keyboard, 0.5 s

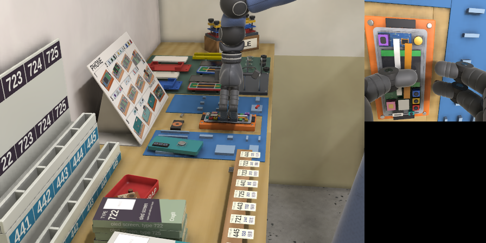R 127 625 1388, -2 99 -14, -20 -14 -97, 22, tips 0 -23 158, 15 22 160, -15 21 160. Camera 657, -1 41 91, 100 4 0

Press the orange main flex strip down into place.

> d5 w1 q2
